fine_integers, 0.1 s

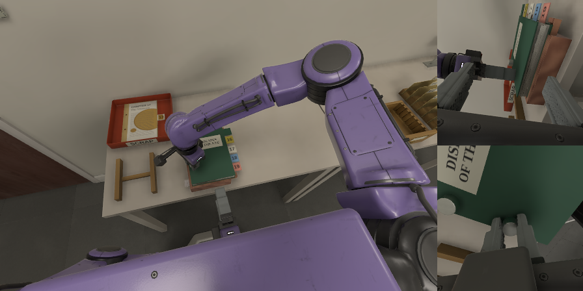R 404 16 77, 0 0 -100, -83 -56 0, 21. L 261 -51 97, 100 2 -6, -6 0 -100, 94. Base. Head -12 60. Camera 116 -14 686, 48 -10 -87, -21 -98 0
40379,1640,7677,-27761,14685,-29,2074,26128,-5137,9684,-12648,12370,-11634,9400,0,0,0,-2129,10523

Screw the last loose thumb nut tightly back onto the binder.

40388,1639,7766,-27764,14680,-27,3174,26073,-5134,9720,-12639,12347,-11641,9400,-5,-1,-1,-2129,10521
